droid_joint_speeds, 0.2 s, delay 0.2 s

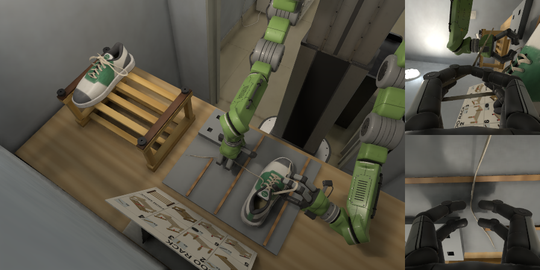R joints -8 -25 73 50 42 -122 50, 463 -146 32, 0 0 -100, 100 0 0, 19, tips 19 -17 131, 18 17 131, -18 17 131, -18 -17 131. L joints 13 6 36 31 149 -137 -53, 500 53 168, -2 -98 20, 0 -20 -98, 0, tips 17 3 130, 18 -7 132, -18 -40 147, -18 32 146. Torso joints 748. Base. Camera 880 50 1024, -39 -30 -87, -55 84 -4

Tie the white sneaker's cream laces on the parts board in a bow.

[-0.01, 0.05, -0.14, -0.02, -0.10, 0.17, -0.09, 0.86, 0.000, 0.000, 0.000, 0.000, 0.000, 0.000, 0.000, 0.000, 0.000, 0.000, 0.000, 0.000, 0.00, 0.00, 0.00, 0.00, 0.00, 0.00, 0.00, 1.00, 0.000, 0.000, 0.000, 0.000, 0.000, 0.000, 0.000, 0.000, 0.000, 0.000, 0.000, 0.000, 0.000, 0.000, 0.000, 0.00]
